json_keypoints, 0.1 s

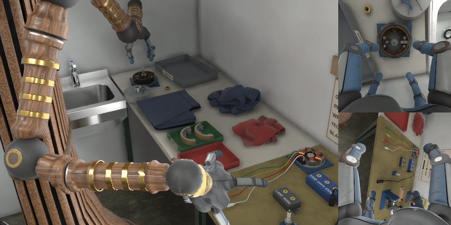R 461 -477 206, 48 55 -68, 88 -31 37, 195, tips 0 -110 179, 109 0 179, 0 109 179, -109 0 179. L 325 807 129, 1 -18 -98, -66 -74 13, 129, tips 0 78 179, 68 0 179, 0 -70 179, -68 0 179. Base. Camera 219 -1336 962, 10 87 -49, 99 -14 -5
{"right": {"points": [402.7, -542.7, 288.0, 366.4, -443.1, 166.5, 554.9, -510.8, 245.6], "thumb": [0.0, -109.6, 178.9], "index": [109.4, 0.0, 179.0], "middle": [0.0, 109.4, 179.0], "ring": [-109.4, 0.0, 179.0]}, "left": {"points": [323.6, 829.5, 246.7, 275.3, 752.3, 138.6, 373.9, 862.7, 118.9], "thumb": [0.0, 78.5, 179.0], "index": [68.4, -0.2, 178.8], "middle": [0.0, -70.5, 179.1], "ring": [-67.9, 0.0, 178.8]}, "base": [0.0, 0.0, 0.000]}

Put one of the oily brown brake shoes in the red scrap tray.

{"right": {"points": [402.7, -543.0, 287.9, 366.4, -443.3, 166.4, 555.0, -511.1, 245.5]}, "left": {"points": [323.4, 829.8, 240.9, 281.4, 760.0, 131.0, 368.0, 857.3, 114.5], "thumb": [0.0, 69.5, 179.0], "index": [56.4, -0.2, 178.8], "middle": [0.0, -58.5, 179.2], "ring": [-55.8, 0.0, 178.8]}, "base": [0.0, 0.1, 0.000]}
